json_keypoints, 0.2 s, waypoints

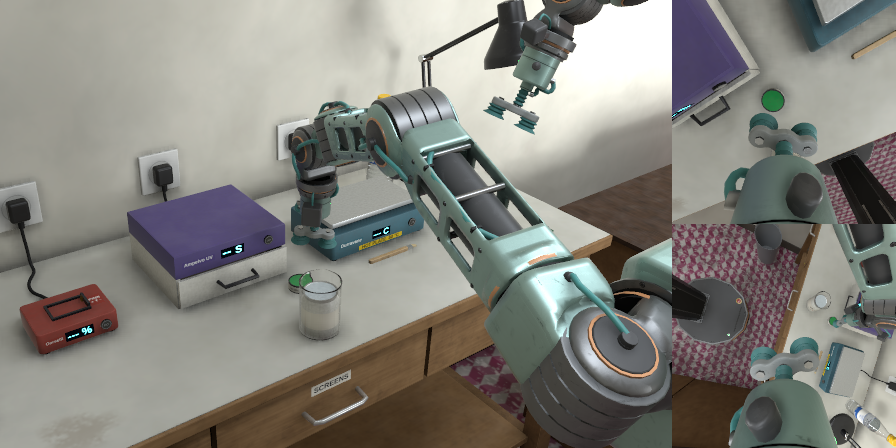R 449 -45 381, 7 41 -91, 81 50 29, 40. L 718 103 102, 8 -2 -100, -70 -71 -4, 40. Camera -215 755 760, 70 -53 -48, -59 -81 3
{"right": {"points": [440.1, -94.1, 490.0, 424.5, -59.8, 372.1, 473.4, -29.7, 389.7]}, "left": {"points": [707.9, 106.2, 222.0, 696.7, 81.9, 101.3, 738.7, 124.7, 103.6]}}

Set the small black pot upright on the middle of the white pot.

{"right": {"points": [439.6, -93.6, 490.3, 424.0, -59.3, 372.5, 472.9, -29.3, 390.1]}, "left": {"points": [719.2, 102.9, 173.2, 697.4, 82.2, 53.2, 742.1, 122.3, 53.2]}}
